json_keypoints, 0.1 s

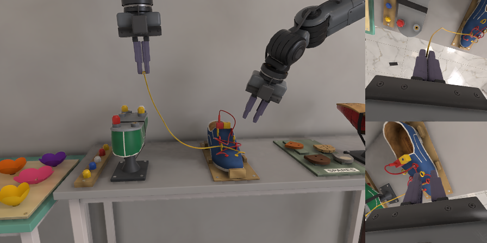R 373 -65 154, 37 26 -90, -26 -89 -36, 21. L 294 233 296, 7 -3 -100, 12 -99 4, 6. Base. Camera -310 172 311, 97 -5 -24, -6 -100 -2
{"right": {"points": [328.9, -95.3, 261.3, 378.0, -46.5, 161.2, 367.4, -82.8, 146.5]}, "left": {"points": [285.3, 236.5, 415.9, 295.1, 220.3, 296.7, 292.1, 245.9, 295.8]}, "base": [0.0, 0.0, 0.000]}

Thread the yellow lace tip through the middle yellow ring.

{"right": {"points": [333.6, -105.6, 257.3, 378.4, -47.9, 160.0, 376.6, -85.6, 145.2]}, "left": {"points": [282.2, 203.5, 384.5, 304.4, 188.6, 267.1, 298.2, 207.5, 265.2]}, "base": [0.0, -0.1, 0.000]}
